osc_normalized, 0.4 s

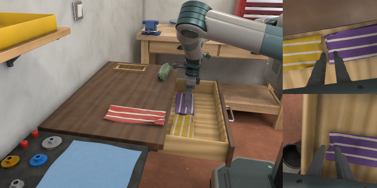R 480 -255 755, 5 -5 -100, 0 100 -5, 26. L 482 -24 754, 5 -5 -100, -1 -100 5, 20. Base. Camera 492 1058 1333, 19 -88 -45, -98 -21 1

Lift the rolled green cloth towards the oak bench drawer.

[0.001, -0.010, 0.104, 0.015, -0.001, -0.056, 0.52, -0.001, -0.016, 0.107, 0.002, 0.001, -0.056, 0.57, 0.000, 0.000, 0.000]
